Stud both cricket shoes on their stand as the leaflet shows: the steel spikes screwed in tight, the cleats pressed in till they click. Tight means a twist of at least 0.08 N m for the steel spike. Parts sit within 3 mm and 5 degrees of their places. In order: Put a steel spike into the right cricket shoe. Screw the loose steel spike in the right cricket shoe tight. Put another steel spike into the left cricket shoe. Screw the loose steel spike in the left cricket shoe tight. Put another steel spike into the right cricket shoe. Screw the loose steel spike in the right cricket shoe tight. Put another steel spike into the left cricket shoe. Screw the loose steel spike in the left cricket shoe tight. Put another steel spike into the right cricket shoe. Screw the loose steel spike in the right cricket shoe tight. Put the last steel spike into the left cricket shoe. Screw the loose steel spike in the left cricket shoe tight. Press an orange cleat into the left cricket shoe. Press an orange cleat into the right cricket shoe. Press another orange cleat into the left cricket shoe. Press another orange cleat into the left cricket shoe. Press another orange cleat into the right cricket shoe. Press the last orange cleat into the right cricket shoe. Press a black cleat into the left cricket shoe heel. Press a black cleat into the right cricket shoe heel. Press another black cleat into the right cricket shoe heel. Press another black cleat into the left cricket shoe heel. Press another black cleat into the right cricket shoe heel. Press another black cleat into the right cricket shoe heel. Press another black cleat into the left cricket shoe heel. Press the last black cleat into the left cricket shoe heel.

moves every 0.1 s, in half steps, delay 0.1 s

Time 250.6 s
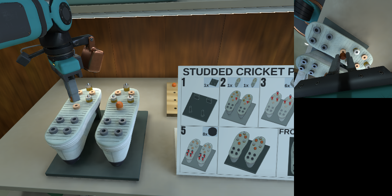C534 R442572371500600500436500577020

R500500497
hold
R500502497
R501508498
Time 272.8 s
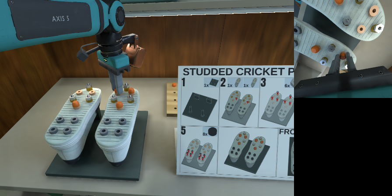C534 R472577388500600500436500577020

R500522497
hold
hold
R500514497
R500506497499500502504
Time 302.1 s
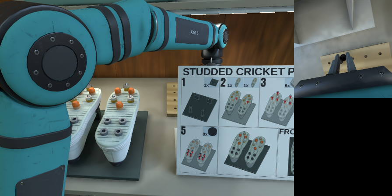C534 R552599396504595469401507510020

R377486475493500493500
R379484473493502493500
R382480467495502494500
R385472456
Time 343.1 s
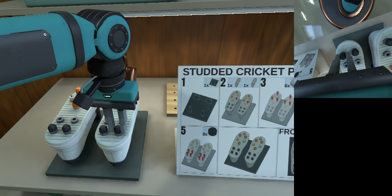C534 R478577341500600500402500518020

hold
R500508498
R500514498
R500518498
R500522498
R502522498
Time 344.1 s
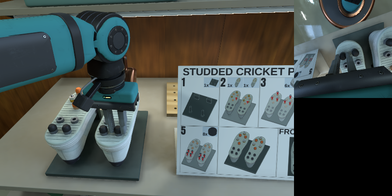C534 R478578341500600501402500518020

R502494498
R502492498
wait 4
R502492498500500500510
R502490498500500500506
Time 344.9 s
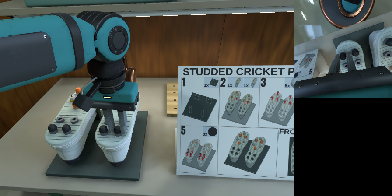C534 R478578341500600501402500518020

R500490498
R500492498
R500486498
R502478502500500500505
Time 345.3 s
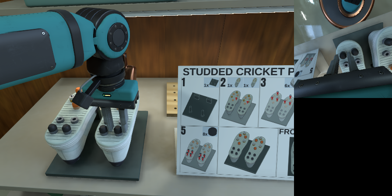C534 R478576341500600501402500518026

R508474513
R518474529
R535482555500500498500
R547492579502500498500
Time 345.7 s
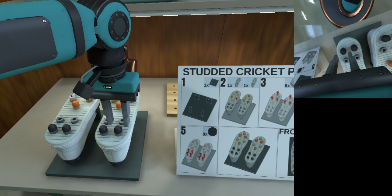C534 R479572344500600501402500518031

R559504597504498497500
R564514604504498497500
R564524606503498495500
R564530607503498495500
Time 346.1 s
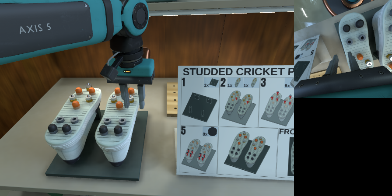C534 R490572361502600502402501517031

R561534605505498495500
R560540603
R557546600506498497500
R559552598508498497500
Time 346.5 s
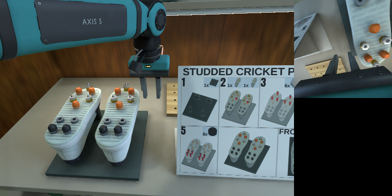C534 R502579381504600503401503517031

R562554593508498497500
R567556588508498497500
R574554583508498499500
R579550581510496498500
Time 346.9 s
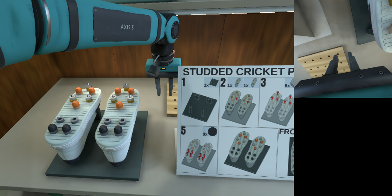C534 R514590400505600507401504515031

R587544578510496500500
R590540576508496501500
R593532576506496503500
R591526576504494501500
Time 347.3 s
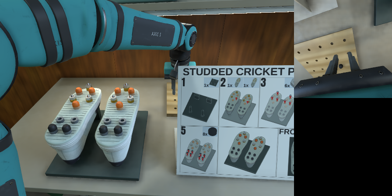C534 R530599415504599512401503513031

R585520570504494501500
R574514562502496502500
R553508547
R535504533500498500500
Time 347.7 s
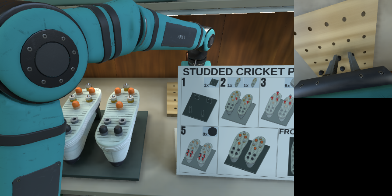C534 R546604429502599514400500510031

R518500516
R507496505
hold
hold
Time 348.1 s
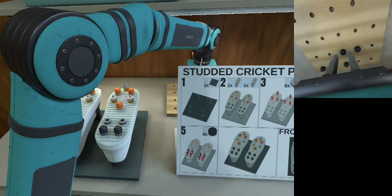C534 R551605434501599514400500509031

hold
hold
R498496498
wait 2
R498506496494500501500
R498516496488500501500
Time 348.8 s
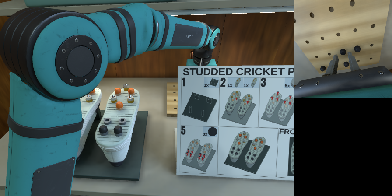C534 R551605434502599514400500509031

R498522498484500501500
R498520498484500501500
R498514498486500501500
R498510498
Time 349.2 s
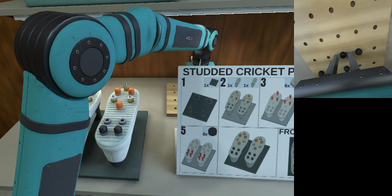C534 R551609434501600504400500509031

R498504498494500501500
hold
hold
hold
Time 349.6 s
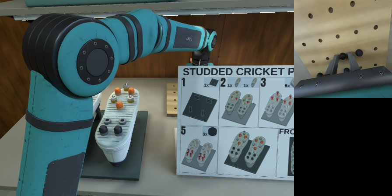C534 R551610434500600500400500509031

R500498498500500500478
hold
hold
hold
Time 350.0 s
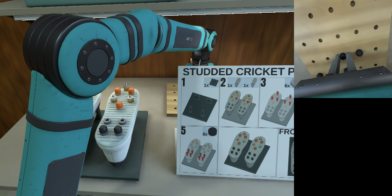C534 R551610434500600500400500509020

R498494498
R498484498
R498472498
R498474498
hold
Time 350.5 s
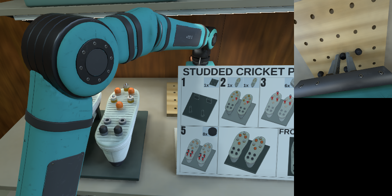C534 R551608434500600500400500509020

hold
hold
R493494489502502500500
R486492475506502499500
R468484455508502499500
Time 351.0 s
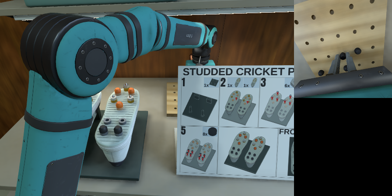C534 R551607434500600500400500509020

R452478438510502499500
R432472428512502497500
R418468424512502497500
R408462428510502497500
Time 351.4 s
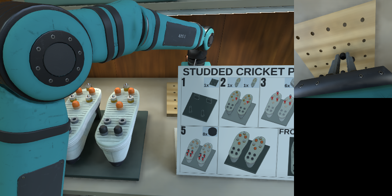C534 R543604424501600506401500511020

R406458430506502497500
R406452434504504498500
R406446437
R410438439498502500500
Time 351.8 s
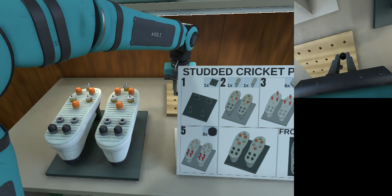C534 R525597411504599512401502513020

R415432439
R419426438496500503500
R418426434497500505500
R418428432495500505500
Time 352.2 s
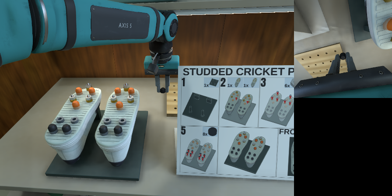C534 R509585399504599511401503514020

R416432433
R412440433494500503500
R406452430494500503500
R402468431494500503500
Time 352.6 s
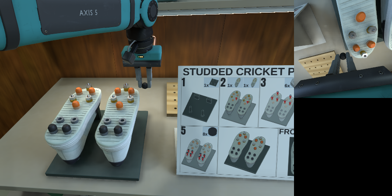C534 R493572386502600508401501514020

R398480429494500503500
R396492429
R395500430496500503500
R396506429494500503500
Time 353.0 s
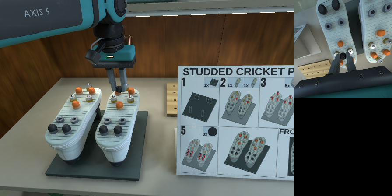C534 R474568373502600505401501514020

R400510431
R408512436496500503500
R420512444496500503500
R440508460
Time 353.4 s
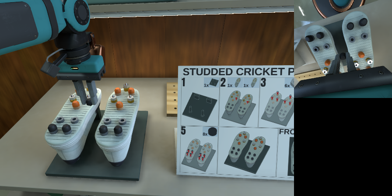C534 R455570360501600502401501514020

R460506473
R480502485498500502500
R491502493
hold
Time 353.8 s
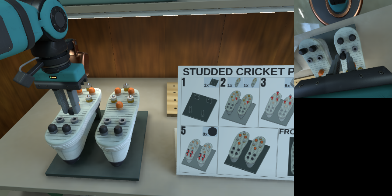C534 R446572354500600501401500514020

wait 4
R502498500
hold
hold
hold
R500506500
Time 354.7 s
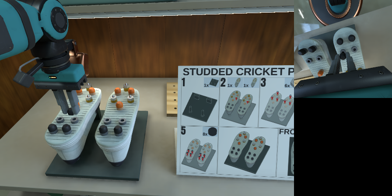C534 R446572355500600500401500514020

R502514500
R502518500
R502514498
R500512498
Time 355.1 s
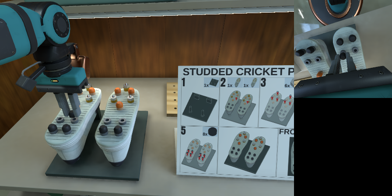C534 R446574355500600500401500514020

R500510498
R500510498
R500510498
hold
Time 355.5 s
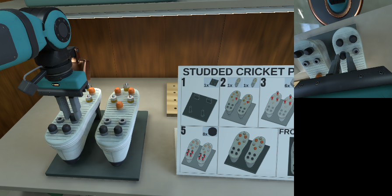C534 R446577355500600500401500514020

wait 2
R500508500
R500514500
R500520500
R500522500
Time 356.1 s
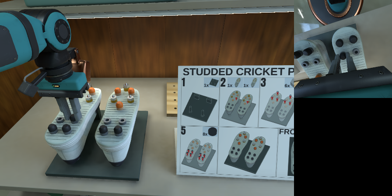C534 R446577355500600500401500514020

R502522500
hold
R502512500
R500504498498500500504
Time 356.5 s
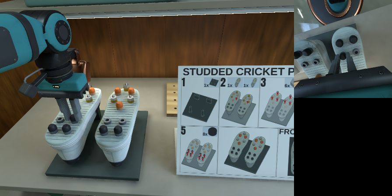C534 R446578355500600501401500514020

R500498498
R502494498500500500500
R502492500
hold
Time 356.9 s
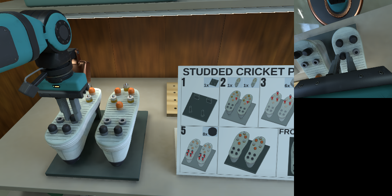C534 R446578355500600500401500514020

hold
hold
hold
R500492498500500500510
R500490498500500500506
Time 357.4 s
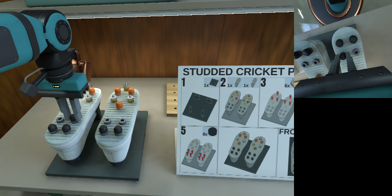C534 R446577355500600500401500514029

R500494498
R502494500
R502486500
R502478500500500500505
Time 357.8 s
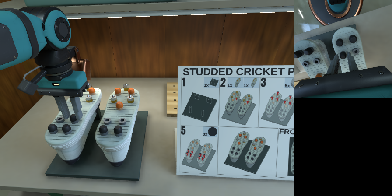C534 R446576355500600500401500514026

R511472509
R523472521
R546476542
R565480560
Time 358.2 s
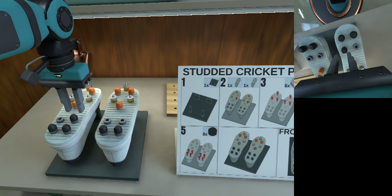C534 R448571357500600500401500513026

R581486574502500500500
R587490579
R590494581
R592498582502498500500
